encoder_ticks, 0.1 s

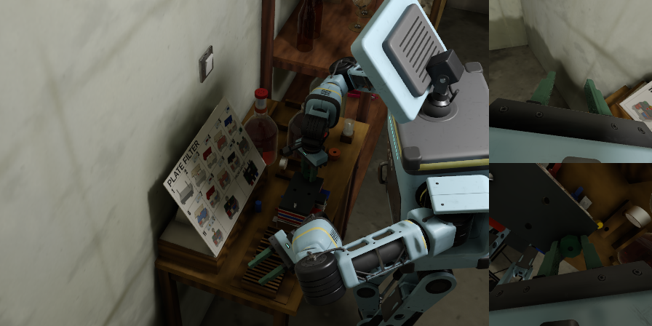R joints 53 54 -68 132 -120 94 36, 293 -220 124, 1 0 -100, 58 -81 0, 35. L joints 93 29 -124 122 15 -112 -46, 450 220 190, 80 47 -38, 50 -86 0, 50. Torso joints 510. Base. Camera 448 1156 1544, 3 -71 -71, -100 -4 0
2653,2661,1278,3550,678,3122,2457,35,3103,2375,638,3434,2218,772,1527,50,510,0,0,2048

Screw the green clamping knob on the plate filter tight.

2629,2655,1310,3544,681,3136,2736,27,3102,2374,638,3433,2218,772,1526,50,510,0,0,2048
